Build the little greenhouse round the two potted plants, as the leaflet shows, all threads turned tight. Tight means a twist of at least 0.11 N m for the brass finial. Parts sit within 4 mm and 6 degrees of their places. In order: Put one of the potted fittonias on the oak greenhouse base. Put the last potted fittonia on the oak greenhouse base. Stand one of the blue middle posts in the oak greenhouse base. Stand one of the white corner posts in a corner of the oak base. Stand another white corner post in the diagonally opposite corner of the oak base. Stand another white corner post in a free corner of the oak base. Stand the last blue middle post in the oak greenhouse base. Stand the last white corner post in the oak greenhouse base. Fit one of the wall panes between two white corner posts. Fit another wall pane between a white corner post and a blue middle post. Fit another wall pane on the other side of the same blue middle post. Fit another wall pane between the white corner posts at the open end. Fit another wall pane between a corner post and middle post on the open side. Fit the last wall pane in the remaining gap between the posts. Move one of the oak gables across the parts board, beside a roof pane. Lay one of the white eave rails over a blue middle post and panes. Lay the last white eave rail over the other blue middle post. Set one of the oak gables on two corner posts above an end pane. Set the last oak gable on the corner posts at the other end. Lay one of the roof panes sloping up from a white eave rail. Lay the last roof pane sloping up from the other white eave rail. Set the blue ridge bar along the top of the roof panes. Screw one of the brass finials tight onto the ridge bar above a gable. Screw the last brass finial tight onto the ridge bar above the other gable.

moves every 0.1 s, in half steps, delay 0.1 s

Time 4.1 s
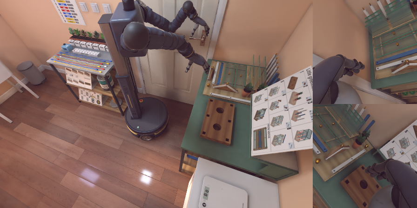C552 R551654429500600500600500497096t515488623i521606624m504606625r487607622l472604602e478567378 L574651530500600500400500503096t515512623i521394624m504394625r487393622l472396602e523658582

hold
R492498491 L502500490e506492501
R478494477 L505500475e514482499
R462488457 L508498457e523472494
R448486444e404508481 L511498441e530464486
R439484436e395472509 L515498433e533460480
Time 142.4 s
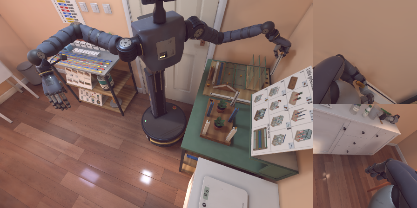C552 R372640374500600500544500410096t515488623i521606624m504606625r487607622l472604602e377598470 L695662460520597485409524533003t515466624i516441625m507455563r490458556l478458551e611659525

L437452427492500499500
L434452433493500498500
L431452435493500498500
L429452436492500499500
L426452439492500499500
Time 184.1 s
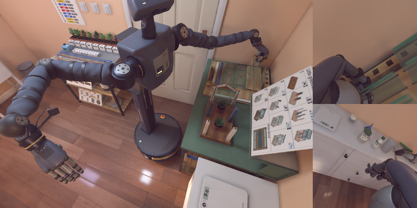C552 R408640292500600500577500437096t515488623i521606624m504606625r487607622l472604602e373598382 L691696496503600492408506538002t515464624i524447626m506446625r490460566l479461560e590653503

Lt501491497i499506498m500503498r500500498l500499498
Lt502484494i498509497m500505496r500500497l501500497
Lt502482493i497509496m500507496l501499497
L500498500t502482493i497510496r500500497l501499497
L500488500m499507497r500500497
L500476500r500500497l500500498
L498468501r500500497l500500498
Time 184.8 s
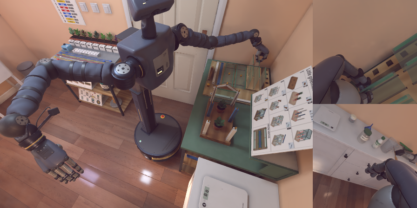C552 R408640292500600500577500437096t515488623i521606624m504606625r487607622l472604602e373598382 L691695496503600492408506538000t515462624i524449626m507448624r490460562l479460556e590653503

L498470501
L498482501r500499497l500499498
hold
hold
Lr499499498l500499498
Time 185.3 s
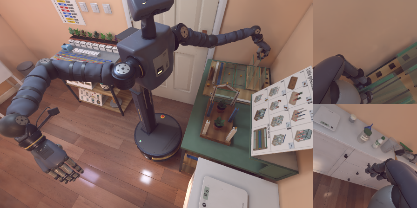C552 R408640292500600500577500437096t515488623i521606624m504606625r487607622l472604602e373598382 L691690496503600492408506538000t515462624i524450625m506448625r490459558l479459553e590652504

L500496500
L500478500
L499454498r500498499
L496426498
L493406498500498500500
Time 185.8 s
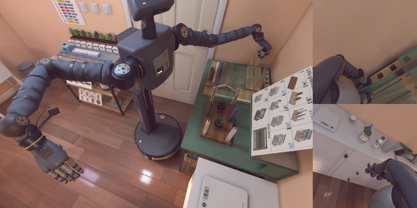C552 R408640292500600500577500437096t515488623i521606624m504606625r487607622l472604602e373598382 L691685496503600492408506538000t515462624i524450625m506448625r490458556l478458551e591651505

L489394496
L481392492
L470394489
L459402485498498501500
L442416477e487500519
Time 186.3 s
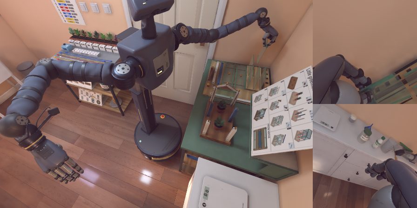C552 R408640292500600500577500437096t515488623i521606624m504606625r487607622l472604602e373598382 L687658494503600492407506537000t515462624i524450625m506448625r490457556l478458551e591643510

L426432470
L411460462500500500500
L402484459
L397498460500498503500
L399500459
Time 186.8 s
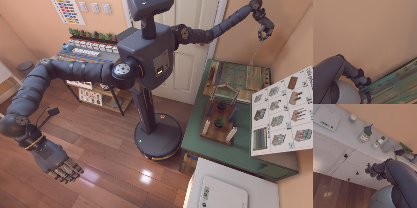C552 R408640292500600500577500437096t515488623i521606624m504606625r487607622l472604602e373598382 L666643486504600492407507536000t515462624i524450625m506448625r490457556l478458551e585649515

L401502455500498503500t504483494e465534514
L403502448e460510536
L406500440e464492545
L411500433498500501500e475480539
L422502424e490472529
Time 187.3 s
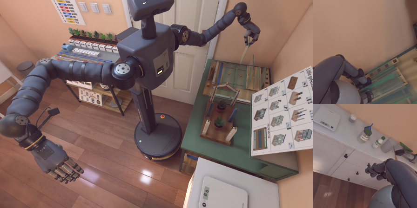C552 R408640292500600500577500437096t515488623i521606624m504606625r487607622l472604602e373598382 L640643473504600492406507534000t515462624i524449625m506448625r490457556l478458551e575656520

L430500415500498503500
L441500406
L452500405e539444497
L466500422e536444493
L480498441
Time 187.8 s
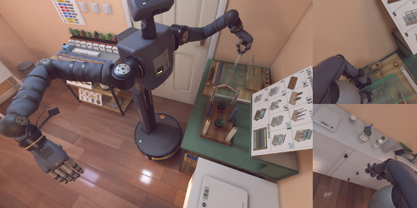C552 R408640292500600500577500437096t515488623i521606624m504606625r487607622l472604602e373598382 L622643450504600493406506533000t515462624i524449625m506448625r490457556l478458551e579645524

L488500451
L489500452
L489500449497498500500e532468473
L492500440
L493500428
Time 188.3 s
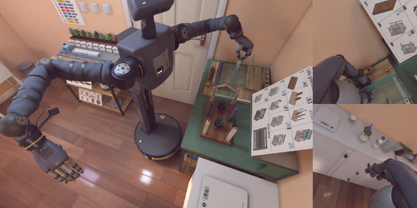C552 R408640292500600500577500437096t515488623i521606624m504606625r487607622l472604602e373598382 L617643436504600493405506532000t515462624i524449625m506448625r490457556l478458551e587631521

L492500415e554530399
L492498403e552500397
L490498394e547482394
L489502390500498500500e541474399
L489512395e530470408
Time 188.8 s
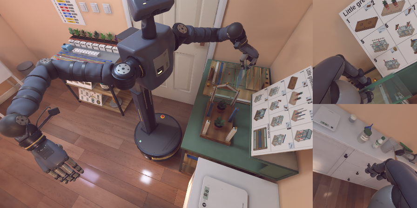C552 R408640292500600500577500437096t515488623i521606624m504606625r487607622l472604602e373598382 L615643413503600492405506532000t515462624i524449625m506448625r490457556l478458551e601636494

L492526405e518488418
L494536430499500498500e506508438
L498542466e498518476
L499536493
L500520503
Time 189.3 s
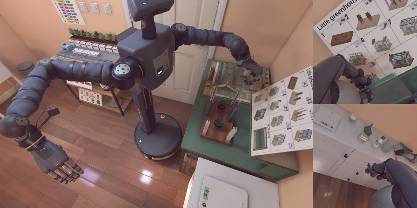C552 R408640291500600500577500437096t515488623i521606624m504606625r487607622l472604602e373598382 L613651391504600493405506531000t515462624i524449625m506448625r490457556l478458551e605634476

hold
hold
hold
L500502500
L500506500502502499500
